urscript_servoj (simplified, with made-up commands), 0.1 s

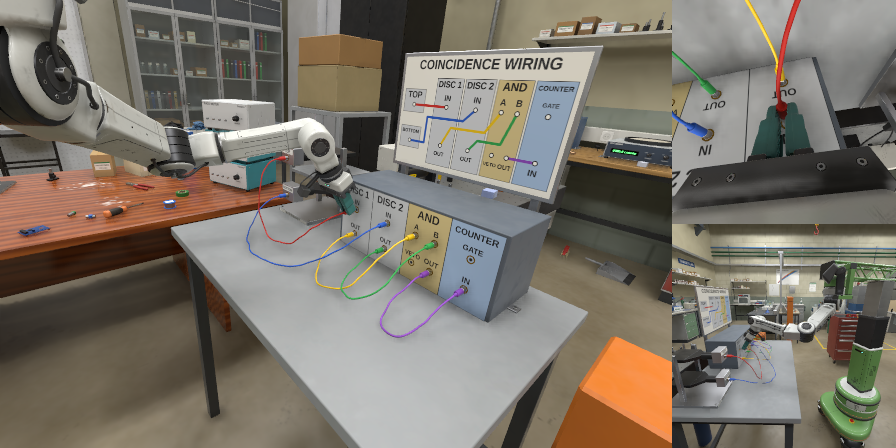R joints -38 64 76 84 -50 -71 -24, 960 -97 137, 49 -16 -85, 31 95 0, 11. Torso joints 512. Base. Camera 187 -531 457, 79 48 -39, 54 -84 5
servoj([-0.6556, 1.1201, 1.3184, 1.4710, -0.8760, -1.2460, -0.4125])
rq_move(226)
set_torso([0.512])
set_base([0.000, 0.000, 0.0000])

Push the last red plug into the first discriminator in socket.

servoj([-0.6248, 1.1256, 1.3048, 1.4244, -0.8705, -1.2304, -0.4019])
rq_move(255)
set_base([0.000, 0.000, 0.0001])
